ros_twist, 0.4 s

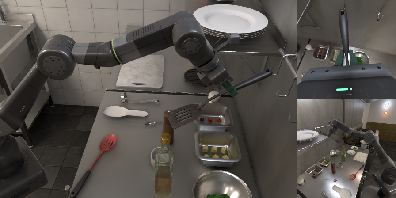R 652 -554 427, 54 -33 -77, -49 -87 3, 17. Camera 52 -891 905, 50 60 -62, 76 -65 0

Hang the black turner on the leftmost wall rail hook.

twist: {linear: {x: 0.037, y: -0.023, z: -0.071}, angular: {x: -0.33, y: -0.54, z: 0.00}}
gripper: {position: 0.001}
